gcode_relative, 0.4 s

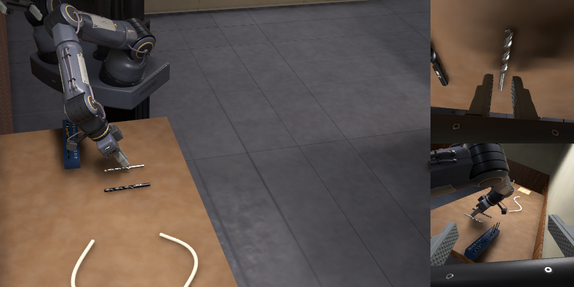R 320 -50 310, 44 89 -7, 83 -38 40, 110. L 478 441 35, -35 36 -86, -70 -71 -2, 22. Camera 1645 1286 1158, -73 -34 -59, -47 88 7

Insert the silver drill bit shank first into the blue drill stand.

T2 G91 G1 X-0.1 Y0.0 Z-4.8 A-0.3 B1.1 C-0.5 S21.8
